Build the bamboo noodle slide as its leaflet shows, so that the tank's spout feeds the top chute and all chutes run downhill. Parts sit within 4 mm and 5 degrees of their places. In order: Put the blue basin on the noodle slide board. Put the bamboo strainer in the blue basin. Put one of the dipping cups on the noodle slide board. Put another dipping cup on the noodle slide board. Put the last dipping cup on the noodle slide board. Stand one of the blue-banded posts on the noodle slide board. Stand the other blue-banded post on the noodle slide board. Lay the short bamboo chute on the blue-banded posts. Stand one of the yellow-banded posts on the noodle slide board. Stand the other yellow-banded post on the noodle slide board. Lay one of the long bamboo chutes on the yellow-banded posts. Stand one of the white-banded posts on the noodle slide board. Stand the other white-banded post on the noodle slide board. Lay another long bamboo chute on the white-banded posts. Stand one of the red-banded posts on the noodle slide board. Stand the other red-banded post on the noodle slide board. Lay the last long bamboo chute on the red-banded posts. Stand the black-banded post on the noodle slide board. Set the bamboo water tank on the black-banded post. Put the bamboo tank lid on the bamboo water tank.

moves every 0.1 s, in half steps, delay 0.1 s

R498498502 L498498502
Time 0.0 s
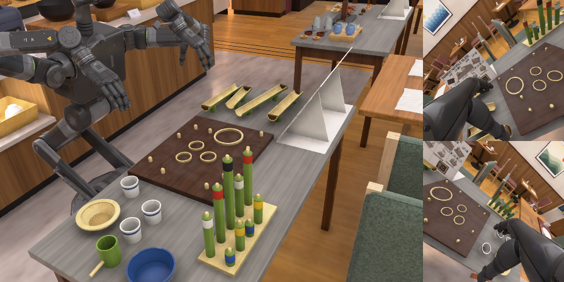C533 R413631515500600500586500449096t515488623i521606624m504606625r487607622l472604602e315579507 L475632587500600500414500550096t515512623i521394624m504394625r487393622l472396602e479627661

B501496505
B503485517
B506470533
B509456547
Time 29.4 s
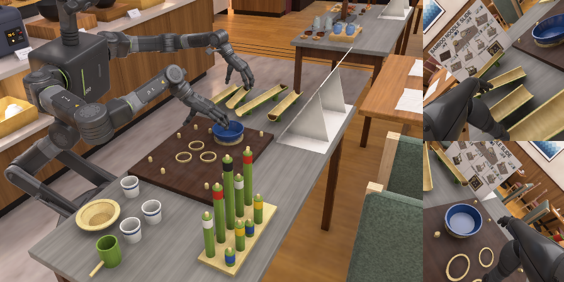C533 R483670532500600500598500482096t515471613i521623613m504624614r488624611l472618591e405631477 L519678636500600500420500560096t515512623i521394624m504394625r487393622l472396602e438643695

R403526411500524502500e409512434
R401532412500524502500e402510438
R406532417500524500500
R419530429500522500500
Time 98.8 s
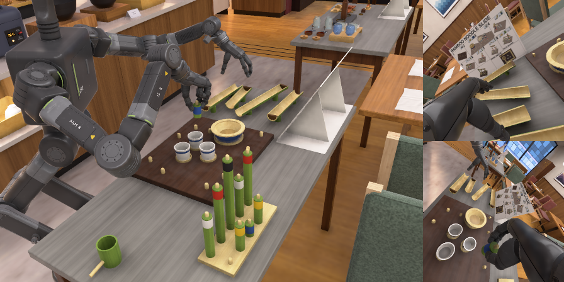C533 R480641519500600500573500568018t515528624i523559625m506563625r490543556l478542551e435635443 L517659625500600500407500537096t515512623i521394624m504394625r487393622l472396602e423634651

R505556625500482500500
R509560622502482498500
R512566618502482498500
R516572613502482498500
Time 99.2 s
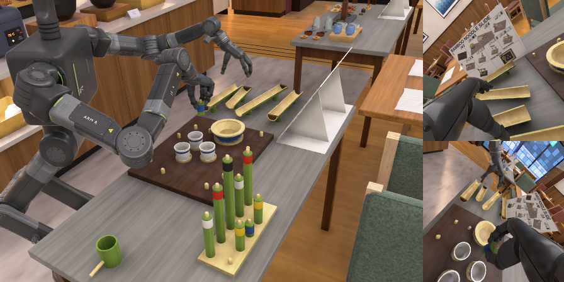C533 R482652543500600500565500576018t515528624i523559625m506563625r490543556l478542551e440640460 L517659625500600500407500537096t515512623i521394624m504394625r487393622l472396602e423634651

R518582606500484500500
R519588598502488500500
R518590578
R514584554502498498500t499511497i500497499
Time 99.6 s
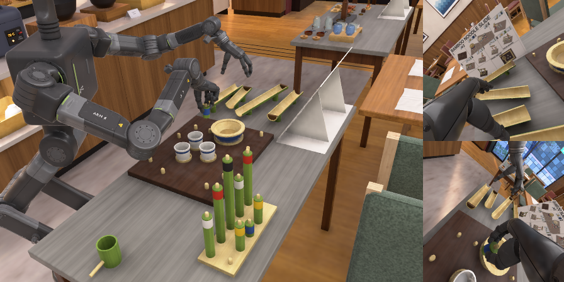C533 R485669563499600500558501582018t515528624i523559625m506563625r490543556l478542551e441645476 L517659625500600500407500537096t515512623i521394624m504394625r487393622l472396602e423634651

R509574531
R505560515
R503536504
R500514500t499508498i500499500m500493497
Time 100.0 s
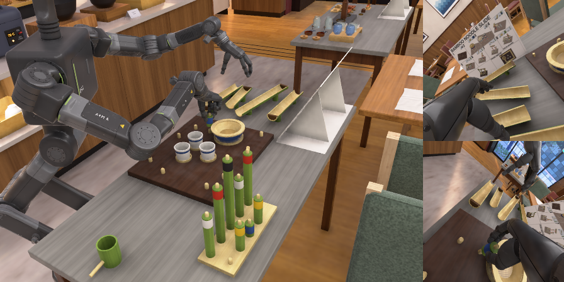C533 R487681568500600500558500582018t515528624i524559625m506563625r490543556l478542551e438649480 L517659625500600500407500537096t515512623i521394624m504394625r487393622l472396602e423634651

hold
hold
Rt500508498m499493497
hold
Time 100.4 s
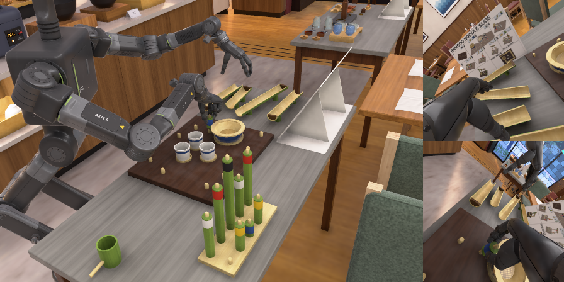C533 R487681568500600500558500582018t515528624i524559625m507563625r490543556l478542551e438649480 L517659625500600500407500537096t515512623i521394624m504394625r487393622l472396602e423634651

hold
hold
R499498496
hold
R499498496
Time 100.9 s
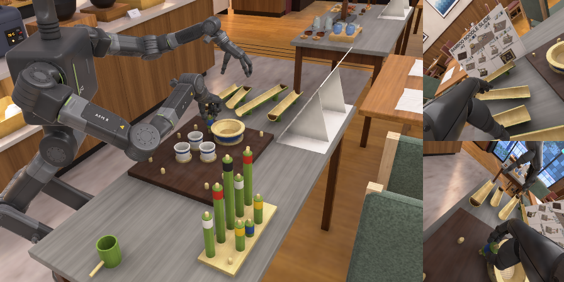C533 R487681568500600500558500582018t515528624i524559625m506563625r490543556l478542551e438649479 L517659625500600500407500537096t515512623i521394624m504394625r487393622l472396602e423634651

hold
hold
R496498499
R494498499504500497500
R492498499503500495500
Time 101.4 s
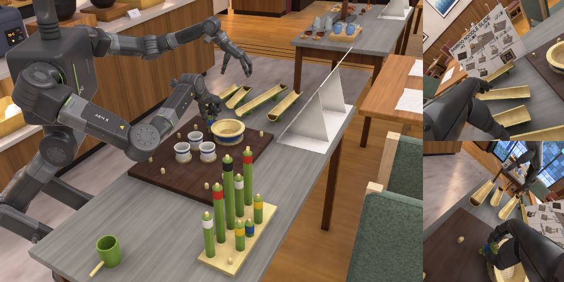C533 R487681567500600500558499582018t515528624i524559625m506563625r490543556l478542551e438650479 L517659625500600500407500537096t515512623i521394624m504394625r487393622l472396602e423634651

R496500499
R498502498e502496498
R498508498
R498510498
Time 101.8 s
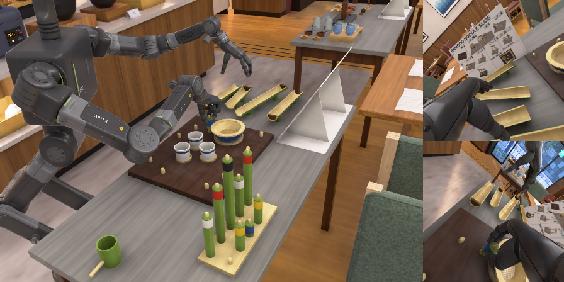C533 R486682567502600501558498582018t515528624i524559625m506563625r490543556l478542551e437650478 L517659625500600500407500537096t515512623i521394624m504394625r487393622l472396602e423633651

R498512498
R500510498
R498510498
R498510498
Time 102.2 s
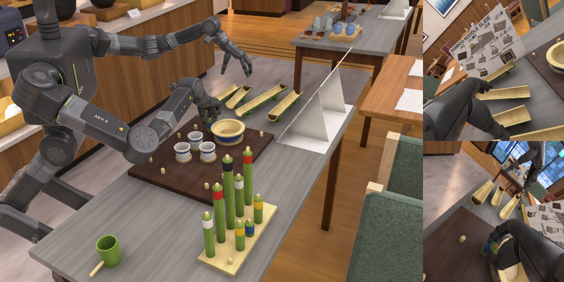C533 R486685568502600501558498582018t515528624i524559625m506563625r490543556l478542551e437651478 L517659625500600500407500537096t515512623i521394624m504394625r487393622l472396602e423634651

R498512498
R498512498
R498512498
R498508498
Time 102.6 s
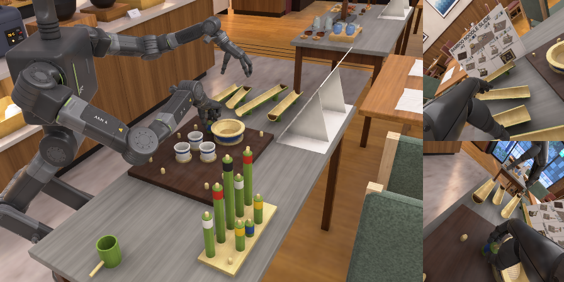C533 R486687568502600501558498582018t515528624i524559625m506563625r490543556l478542551e436652478 L517659625500600500407500537096t515512623i521394624m504394625r487393622l472396602e423634651

hold
hold
hold
hold
hold
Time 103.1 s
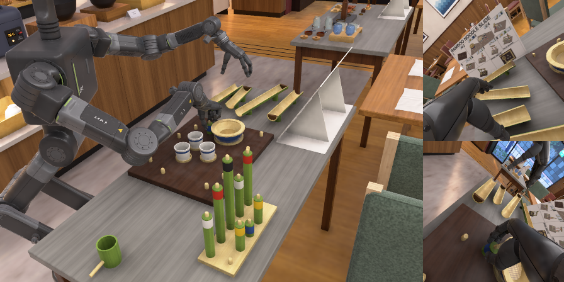C533 R486688568502600501558498582020t515527624i524559626m506564625r490543556l478542551e436652478 L517659625500600500407500537096t515512623i521394624m504394625r487393622l472396602e423634651

Rt500505499m500496499
Rt500501500i500499500m500499500
Rt500499500i500501500m500501500
Rt500498500i500502500m500501500
Rt500498500i500503500m500502500
Rt500498500i500503500m500502500
hold
Rt500501500i500504500r500499502l500499502
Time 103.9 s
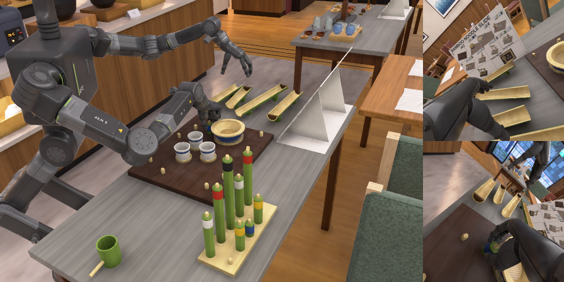C533 R486688567502600501558498582025t515525624i524563625m506566625r490543556l478542551e436652478 L517659625500600500407500537096t515512623i521394624m504394625r487393622l472396602e423634651

Ri500504500m500501500r500497504l500499503
Rr500498506l501498506
R500488498t500497500i500505500m500504500r500499504l500499504
R500462498t500495500i499506500m500506500l500500503
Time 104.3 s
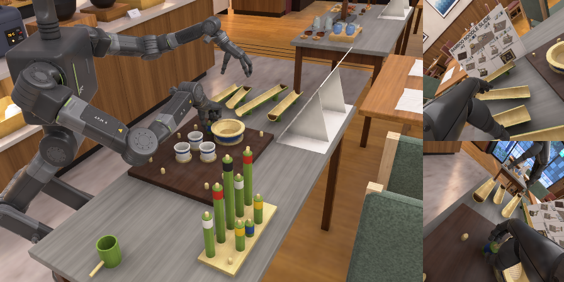C533 R486688567502600501558498582028t515525624i524568625m506568625r490540562l478540556e436652478 L517659625500600500407500537096t515512623i521394624m504394625r487393622l472396602e423634651

R501430496r500500502l500500502
R504398487502506502500r500500502
R510384466503510504500i500501500r500500502
R523388435503516506500r500500502l501500501
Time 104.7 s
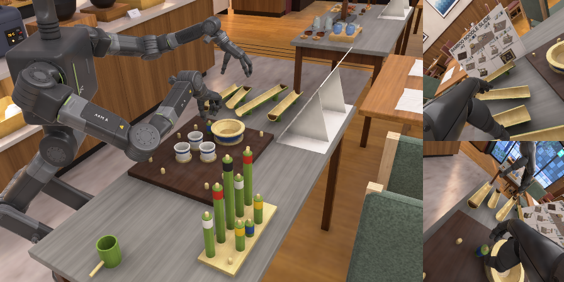C533 R487672565501600502560497580037t515521624i523573625m506573626r490540564l478540558e440646477 L517659625500600500407500537096t515512623i521394624m504394625r487393622l472396602e423633651

R535400407503518506500t500502500i500499500m500499500r500500502l501499501
R542418391505520507500t500507499i500497499m500497499r500500501
R544428381505520507500t500501500i500499500m500499500r500500501l500500501
R546440376505520507500t500504499i500498499m500497499r500500499l500501500
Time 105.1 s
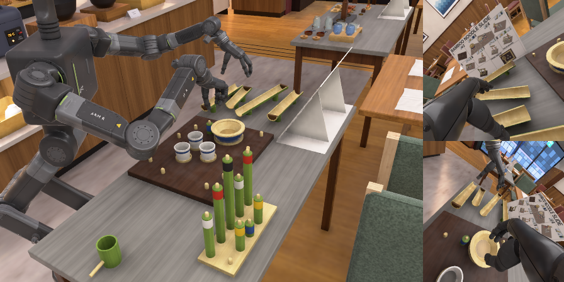C533 R495655546497600506570498572031t515525624i523571625m506571625r490540566l479539559e441640466 L517659625500600500407500537096t515512623i521394624m504394625r487393622l472396602e423634651

R545446372505520507500t500498500i500499500m500499500r500500501l500500501e493470426
R545454370505520505500
R544460367505520505500i500500501r500500501
R544462365507520505500
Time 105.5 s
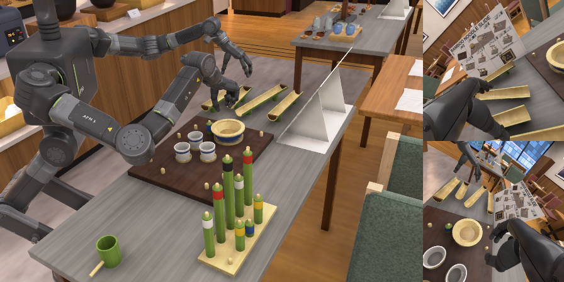C533 R503646522495599510579498562031t515524624i523570625m506570625r490540567l479539560e439635452 L517659625500600500407500537096t515512623i521394624m504394625r487393622l472396602e423634651

R542466365507520505500l500500499
R541472363507520505500
R541476361505520505500
R537480362507520505500
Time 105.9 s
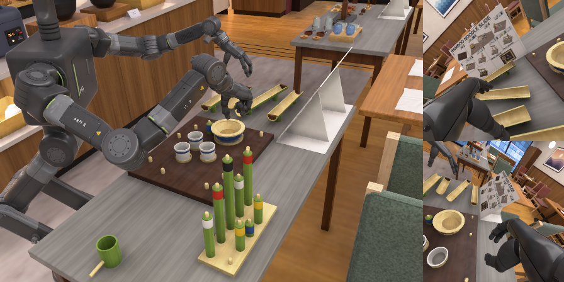C533 R512641496493599515586499550032t515523624i523570626m506570625r490540567l478539559e436631442 L517659625500600500407500537096t515512623i521394624m504394625r487393622l472396602e423634652

R535484362507520505500
R533490360507520503500
R530496359507520503500
R526504357507520503500
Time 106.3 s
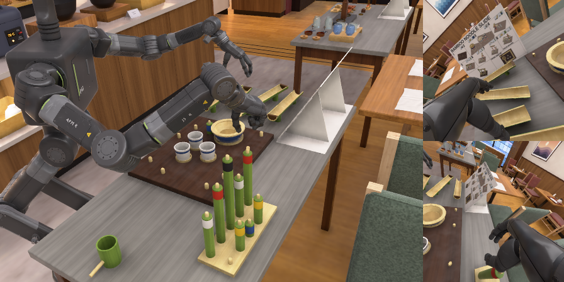C533 R518639470492597521592499539032t515523624i523570626m506570625r490540567l478539559e432627435 L517659625500600500407500537096t515512623i521394624m504394625r487393622l472396602e423634652

R520512358507520503500
R514526360507520503500
R504542369507520503500
R492566386506520501500e473508472
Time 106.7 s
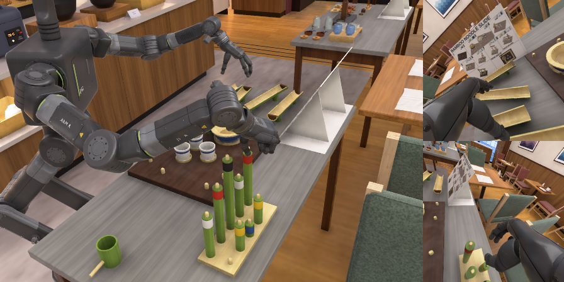C533 R522644444493596527596500527032t515523624i523570626m506570625r490540567l478539559e430624431 L517659625500600500407500537096t515512623i521394624m504394625r487393622l472396602e423634652

R480588406506520501500
R468612434506520501500
R467618463506518501500
R473616484506516501500
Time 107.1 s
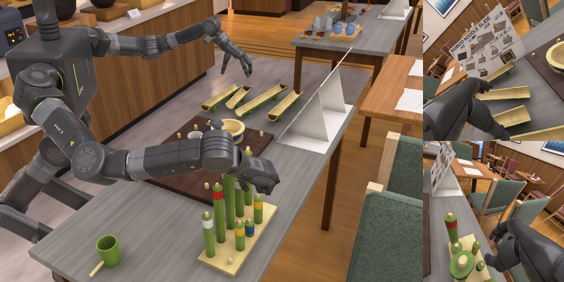C533 R518660431495595531599500515032t515523624i523570626m506570625r490540567l478539559e424629426 L517659625500600500407500537096t515512623i521394624m504394625r487393622l472396602e423634652

R483602497504512501500
R492582501
R496558503
R498528500
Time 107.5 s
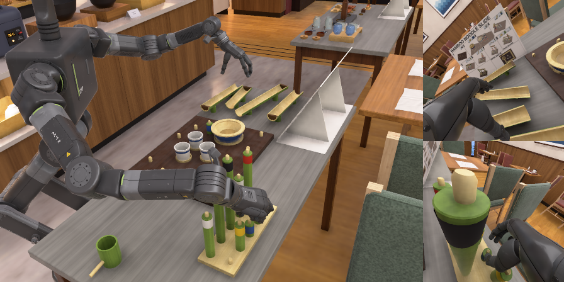C533 R515680429497594534600500509032t515523624i523570626m506570625r490540567l478539559e417639426 L517659625500600500407500537096t515512623i521394624m504394625r487393622l472396602e423634651

hold
R498498500
hold
R498498500500502500500
hold
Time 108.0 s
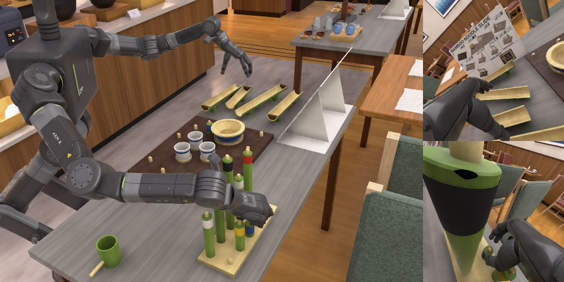C533 R515682429497594534600500508032t515523624i523570626m506570625r490540567l478539559e417640427 L517659625500600500407500537096t515512623i521394624m504394625r487393622l472396602e423634651

R498496500
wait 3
R498498502
hold
hold
R498496502
hold
hold
R496506501
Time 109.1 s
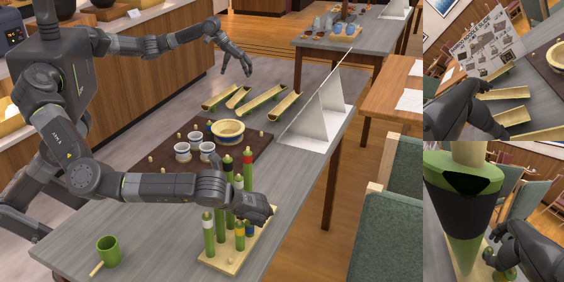C533 R515681430497594534600500508032t515523624i523570626m506570625r490540567l478539559e417640427 L517659625500600500407500537096t515512623i521394624m504394625r487393622l472396602e423634651

R496514501500498498500
R496526501
R498532500t500502500i500496499m500498500
R498530500t500504500i500494499m500496500
